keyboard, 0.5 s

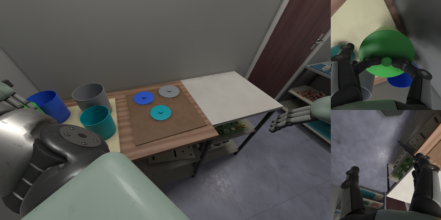R 417 327 211, 0 100 0, -76 0 64, 126, tips 0 -75 145, 23 74 147, 0 74 147, -23 74 147. L -653 406 394, -1 100 0, -95 0 30, 20, tips 0 21 128, 23 -78 145, 0 -17 130, -23 -78 145. Base. Head 40 45. Camera 630, 0 71 70, 100 0 0

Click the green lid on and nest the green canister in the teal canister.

L> d70 r45 w1 e4 x15
